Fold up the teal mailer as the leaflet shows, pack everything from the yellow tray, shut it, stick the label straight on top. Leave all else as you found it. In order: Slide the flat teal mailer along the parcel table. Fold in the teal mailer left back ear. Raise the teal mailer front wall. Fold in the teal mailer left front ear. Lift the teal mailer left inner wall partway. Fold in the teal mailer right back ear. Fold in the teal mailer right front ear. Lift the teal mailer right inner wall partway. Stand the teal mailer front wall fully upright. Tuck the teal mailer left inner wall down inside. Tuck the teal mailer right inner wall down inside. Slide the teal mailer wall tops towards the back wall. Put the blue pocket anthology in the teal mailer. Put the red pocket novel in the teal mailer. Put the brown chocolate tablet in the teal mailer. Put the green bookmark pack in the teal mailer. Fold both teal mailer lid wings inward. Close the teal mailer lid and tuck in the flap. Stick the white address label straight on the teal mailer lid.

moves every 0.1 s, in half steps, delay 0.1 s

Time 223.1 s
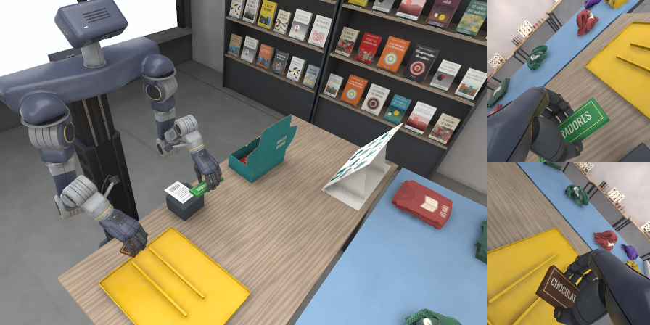C542 R427724399508600497594492467046t514513624i521574625m504575626r488571622l472569609e359731441 L478724465505600494433508574039t515481624i521427626m504427625r487429622l473431609e431731533

Rt501531494i499484497r500495498 Le511500507
Le515500510
Lt502471492r501504499e516500512
Le519500512
Rt502531493r501496499 Le523498516
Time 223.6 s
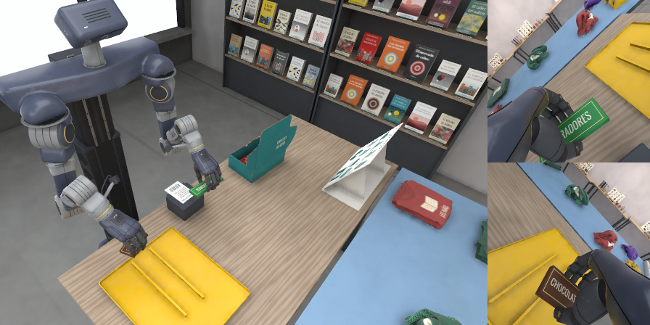C542 R427724399508600497594492467046t514513625i521574626m504574625r487571621l472569609e359731441 L478724465505600494433508573039t515481624i521427626m504427625r488429622l473431609e435731535

Le532496523
Le541492527
Le552488534
Le563482540
Le571474542
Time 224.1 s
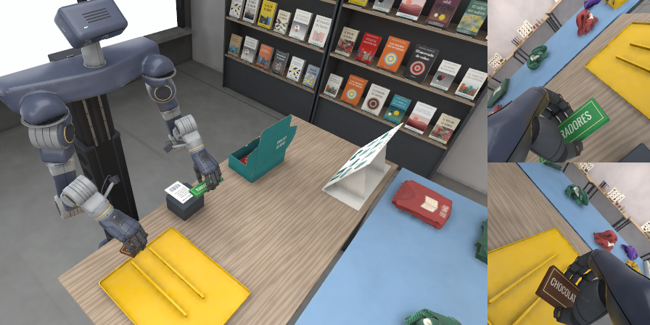C542 R427724399508600497594492467046t514513625i521574626m504575625r488571621l472569609e359731441 L478724465505600494433508573039t515481624i521427626m504427625r488429622l473431609e447728543

Le576468543
Le577460541
Le576454539
Le576448534
Le563454524
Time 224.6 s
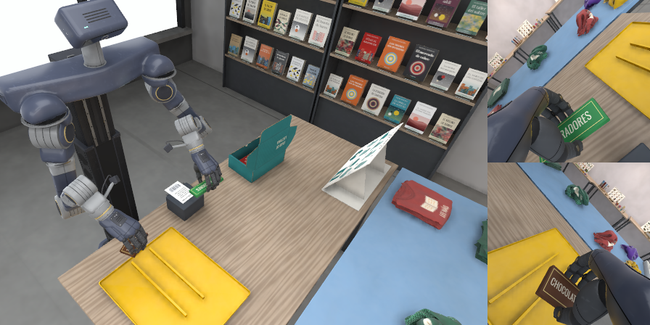C542 R427724399508600497594492467046t514513625i521574626m504575625r488571621l472569609e359731441 L478724466505600494433508573039t515481624i521427626m504427625r488429622l473431609e467717554

hold
hold
hold
hold
hold
L498500501 B499501500
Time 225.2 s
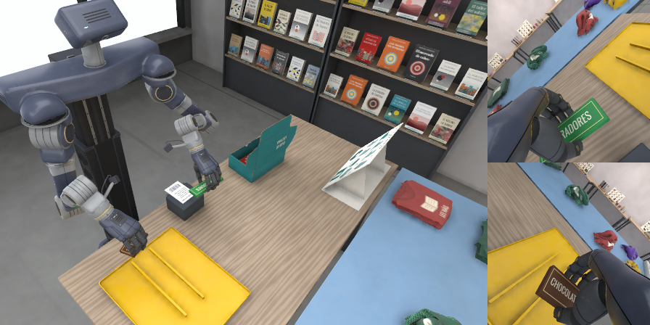C542 R427724399508600497594492467046t514513625i521574626m504575625r488570621l472569609e359731441 L478723466505600494433508573039t515481624i521427626m504427625r488429622l473431609e471714555

Lt503471492i499518495r500504499 B498506500
B495512499
B493519498
B490525498
B488531499
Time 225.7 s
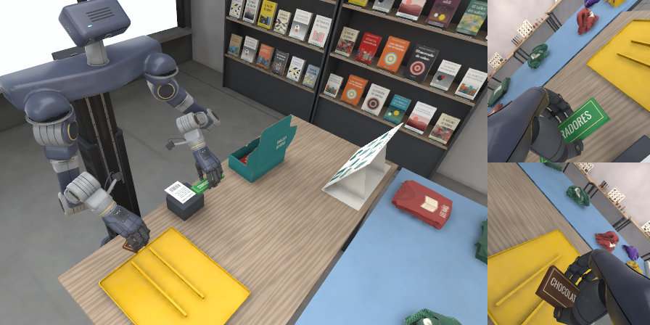C542 R429724406508600498594492466046t514513625i521574626m504575625r488570621l472569609e362731449 L480724473505600494433508574039t516481624i521427625m504428625r488429621l473431609e474714562

B485537498
B483542497
B482547497
B480551497
B478555497
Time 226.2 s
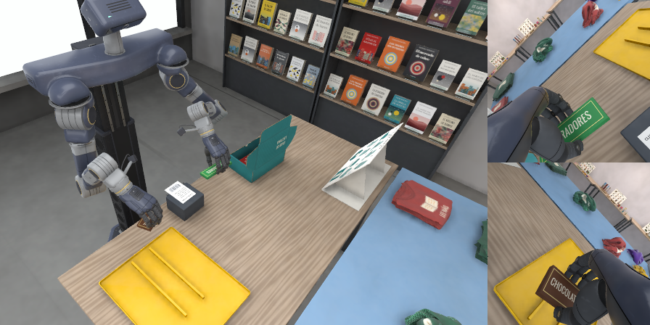C542 R436724430508600497593492465046t514513625i521574626m504575625r488570621l472569609e369731473 L488724496505600494434508574039t516481624i521427625m504428625r488429621l473431609e482714586

B477558496
B476562496
Ri500483496m500489496r500497500 B475564496
B474566496
B474567496
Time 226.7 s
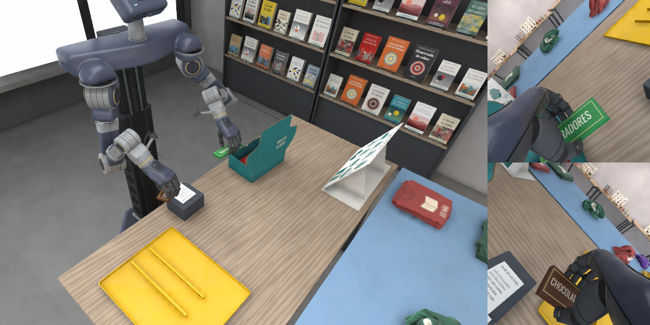C542 R447724464508600497593492464046t514513625i521574626m504575625r488570622l472569609e380731508 L499724529505600494435508575039t516481624i521427625m504428625r488429621l473431609e495714619

B473567496
B473567496
B474566496
B475565496
B475563496
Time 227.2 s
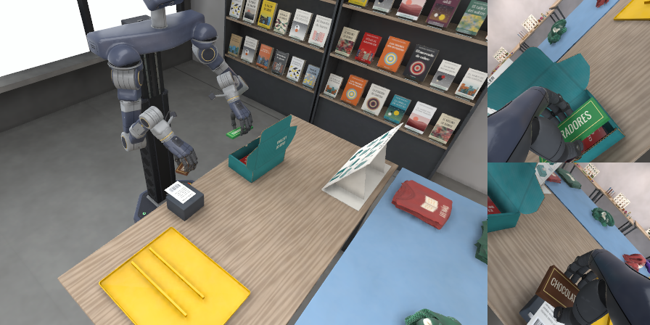C542 R458724501508600497592492462046t514513625i521574626m504575625r488570622l472569609e393731545 L512724565505600494436508576039t516481624i521427625m504428625r488429621l473431609e509714654

B476560496
Lt501471492 B478557497
B479554497
B481550497
B482545497
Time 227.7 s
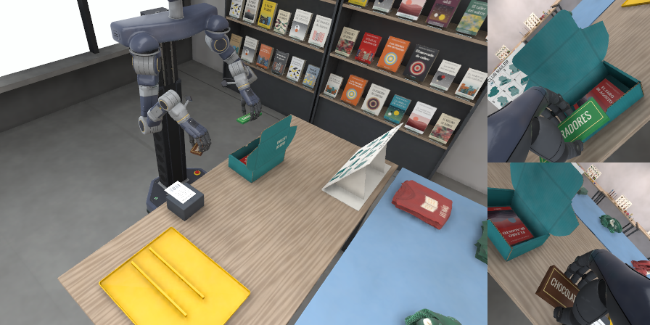C542 R469724531507600497592492461046t514513625i521574626m504575625r488570622l472569609e404731576 L523724595505600494437508577039t515481624i521427625m504428625r488429621l473431609e521714684

B484539497
B487534498
B489528498
B491522499
B493516499
